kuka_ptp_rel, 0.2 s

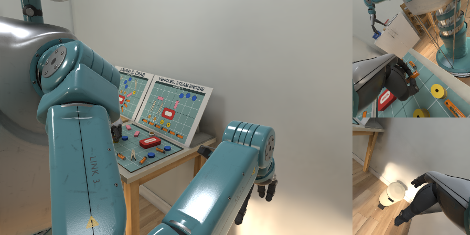R joints -28 47 43 132 57 -73 9, 351 -444 884, 0 0 -100, 100 0 0, 96, tips 15 -12 123, 21 106 124, 4 106 125. L joints 52 59 -65 108 96 -61 -64, 386 211 791, 0 1 -100, 15 99 1, 3, tips 18 -34 106, 19 -58 108, 7 -45 63. Torso joints 266. Base. Camera -80 -613 1242, 67 66 -34, 71 -70 4

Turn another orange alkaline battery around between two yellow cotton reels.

R: PTP_REL {A1 0.03, A2 0.03, A3 -0.04, A4 -0.05, A5 0.00, A6 0.02, A7 0.00}
L: PTP_REL {A1 -3.33, A2 3.88, A3 0.01, A4 6.70, A5 -9.99, A6 9.87, A7 19.95}
L: GRIP(0.0)
